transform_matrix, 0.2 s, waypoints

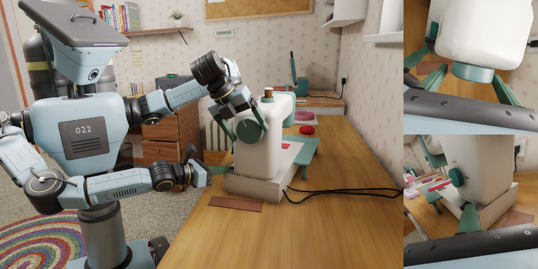R 347 391 841, 1 99 -13, 100 -1 0, 0. L 435 418 985, 11 50 -86, 75 53 40, 92. Camera 1044 13 1210, -88 38 -30, 41 91 -5
right matrix: 0.004 1.000 0.007 0.347 0.132 -0.007 0.991 0.391 0.991 -0.003 -0.132 0.841; gripper: 0.000
left matrix: -0.657 0.746 0.112 0.435 0.686 0.530 0.499 0.418 0.313 0.404 -0.860 0.985; gripper: 0.092

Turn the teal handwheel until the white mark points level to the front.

right matrix: 0.006 1.000 0.014 0.348 0.160 -0.015 0.987 0.390 0.987 -0.004 -0.160 0.834
left matrix: -0.615 0.789 -0.006 0.436 0.719 0.564 0.405 0.420 0.323 0.245 -0.914 0.985
